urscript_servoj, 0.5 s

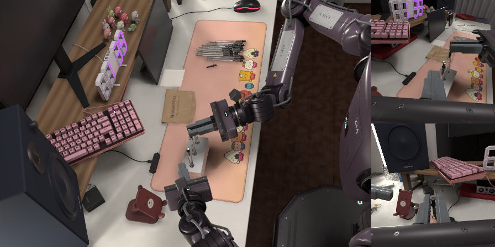R joints 72 49 -111 125 45 -43 54, 535 -28 942, 90 43 -10, 43 -90 0, 9. L joints 97 68 -115 114 -5 17 -102, 537 92 935, 41 -85 -34, -90 -43 0, 0. Torso joints 620. Base. Camera 309 517 1837, 23 -52 -82, -97 -22 -13
servoj([1.2498, 0.8591, -1.9424, 2.1883, 0.7918, -0.7445, 0.9389]) # right
rq_move(235) # right
servoj([1.6883, 1.1953, -2.0055, 1.9864, -0.0804, 0.2996, -1.7879]) # left
rq_move(255) # left
set_torso([0.620])
set_base([0.000, 0.000, 0.0000])

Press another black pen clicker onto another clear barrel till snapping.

servoj([1.2276, 0.8450, -1.9505, 2.1673, 0.8190, -0.7275, 0.9217]) # right
rq_move(255) # right
